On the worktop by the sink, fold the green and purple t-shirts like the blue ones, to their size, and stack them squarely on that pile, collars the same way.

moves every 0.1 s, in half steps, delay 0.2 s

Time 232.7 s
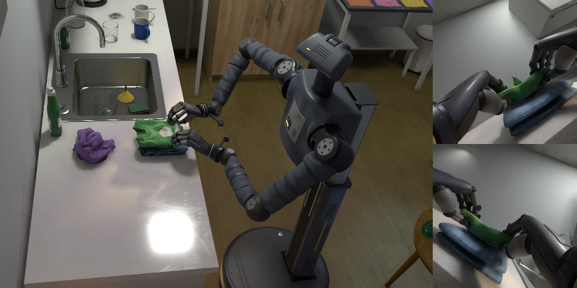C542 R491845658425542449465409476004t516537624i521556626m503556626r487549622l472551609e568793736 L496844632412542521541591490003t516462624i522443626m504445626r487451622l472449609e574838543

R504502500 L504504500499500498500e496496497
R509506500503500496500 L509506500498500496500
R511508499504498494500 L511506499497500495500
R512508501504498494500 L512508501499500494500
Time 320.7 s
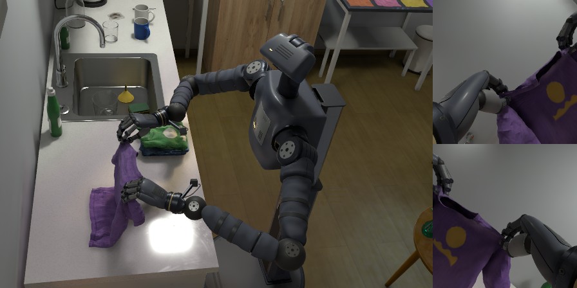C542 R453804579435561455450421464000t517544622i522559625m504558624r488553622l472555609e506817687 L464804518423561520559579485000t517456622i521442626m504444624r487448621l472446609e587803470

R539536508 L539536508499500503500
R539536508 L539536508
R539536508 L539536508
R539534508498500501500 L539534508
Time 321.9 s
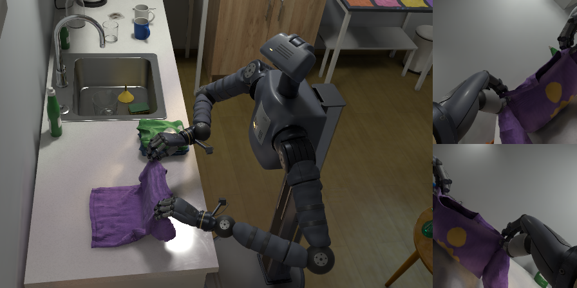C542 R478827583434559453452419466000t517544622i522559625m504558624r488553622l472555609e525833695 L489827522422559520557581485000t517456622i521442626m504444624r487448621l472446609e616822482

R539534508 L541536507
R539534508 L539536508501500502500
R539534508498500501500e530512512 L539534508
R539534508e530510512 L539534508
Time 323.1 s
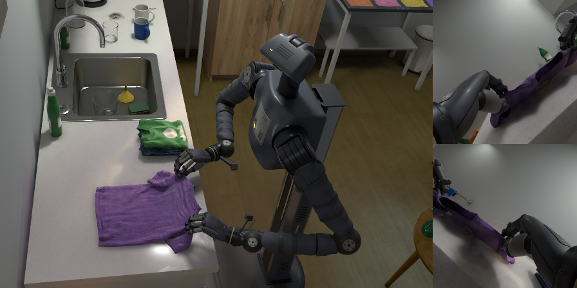C542 R504849588432556452454417468000t517544622i522559625m504558624r488553622l472555609e548841701 L516849527420557520555582486000t517456622i521442626m504444624r487448621l472446609e644829509

R524516504 L524516504
R517512503 L517512503
L510506502
R503502501
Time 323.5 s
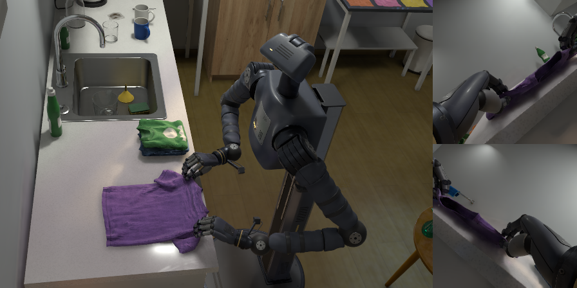C542 R511854590432556452454417468000t517544622i522559625m504558624r488553622l472555609e553842702 L523854528420557520555582485000t517456622i521442626m504444624r487448621l472446609e650828516

R501500502
hold
hold
hold
L500498500501500502500
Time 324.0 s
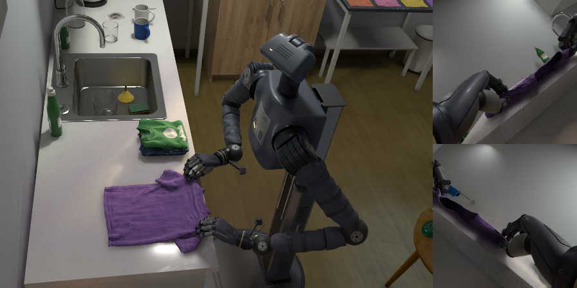C542 R513855590432556452454417468000t517544622i522559625m504558624r488553622l472555609e553842702 L524855529420557520555582486000t517456622i521442626m504444624r487448621l472446609e651828517

Lt501486495
R500498500502500499500t500513494 L500500500499500498500t501488495i499511496m500502499
Ri498487496m501496499 L500498500500500496500t500489496
R500496500503500496500t500509496i498490496m501497499r500501500l500501500 L500496500499500494500t500493497i500509497m500501499r500499500l500498500
R501494502504500494500t499499500i499495498m501500500r500504500l500505500 L500494500499500494500t499501500i500504498m500499500r500495500l500495500
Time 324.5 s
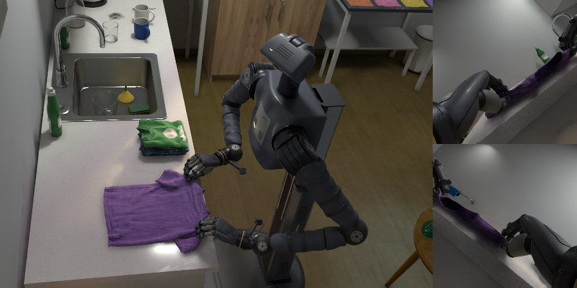C542 R513855590433557452454418467000t517544622i522559625m504558624r488553622l472555609e553842702 L524854529420556520555583486000t517456622i521441626m504444624r487448621l472446609e651828517

R499492503505500493500t498486502i500505500m500507501r500508499l500511500e490496503 L499494498498500492500t499513502i500495500m500492501r500488500l500491500
R499492503506500490500t498489503i500502500m499503501r500506500l500506500 L499492498497500490500t499510502i500498500m500497501r500493500l500494500
R498492501508500489500t499483502i500511501m499510501r500510500l500508500 L500492500497500490500t499517502i500490501m500490501r500489500l500490500
R500494500508500489500t500495501i500503500m500502500r500504500l500502500 L502494499497500488500t499505501i500498500m500498500r500498500l500496500
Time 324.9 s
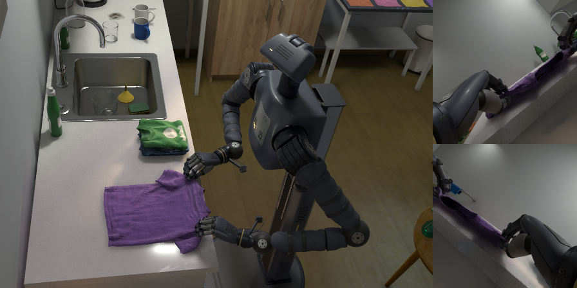C542 R513854590435560454451420465003t516541622i521558625m505559625r488557622l472560609e553842702 L524854528423561520559579485003t516460623i521442625m504441625r487442621l472441609e651825513

R502494499506500490500t500490500i500509500m500509500r500510500l500510500 L502494499497500488500t500510500i500491500m500491500r500491500l500490500
R501496502506500490500t500499500i500501500m500500499r500502500l500503500 L500496500499500489500t500501500i500499500m500499500r500499500l501498500
R499496503506500490500t500492500i500508500m500508500r500509500l500509500 L500498500499500489500t500508500i500491500m500492500r500491500l501491500
R498496501506500490500t500499500i500501500m500501500r500501500l500501500 L500498500497500488500t500501500i500499500m500499500r500499500l500498500
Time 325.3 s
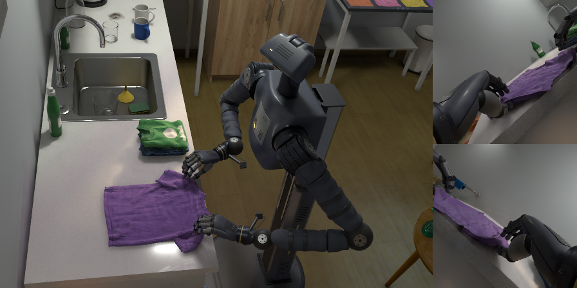C542 R513853590440568458445426461025t515527625i521566625m504567626r488566622l472568610e551842702 L524853528428567518565574483024t515473625i521434626m504434625r487434621l472432609e650820505

R500498500507500492500t500491500i500509500m500509500r500509500l500509500 L500496500497500488500t500509500i500491500m500491500r500491500l500491500
R500498500507500492500t500499500i500501500m500501500r500501500l500501500 L499498498497500488500t500501500i500499500m500499500r500499500l500499500
R500498500506500490500t500491500i500509500m500508500r500509500l501509499 L499498498497500488500t500509500i500491500m500491500r500491500l500492500
R500498500506500490500t500499500i500501500m500501500r500501500l501502500 L500498500497500488500t500501500i500499500m500499500r500499500l500499500
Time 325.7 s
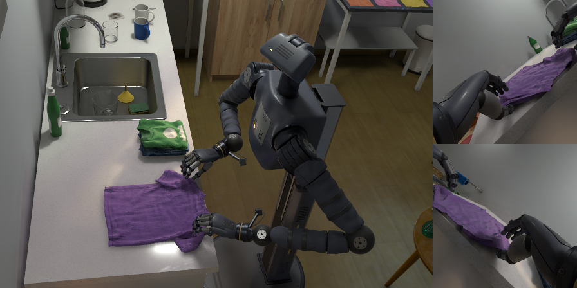C542 R513852591445574461440432457036t515521625i521572626m504572625r488573622l472575610e550842701 L525852528434574517571568482035t515478625i521428626m504428625r487427621l472425610e648815498

R500498500506500490500t500491500i500509500m500509500r500509500l500509500 L500498500497500488500t500509500i500492500m500491500r500491500l500491500
R500498500508500489500t500499500i500501500m500501500r500501500l500503500 L500498500497500488500t500501500i500499500m500499500r500499500l500496500
R500498500508500489500t500491500i500508500m500509500r500509500l500507499 L500498500497500488500t500509500i500491500m500491500r500491500l500492499
R500498500506500490500t500498500i500501500m500501500r500501500l500502500 L500498500497500490500t500501500i500499500m500499500r500499500l500498500
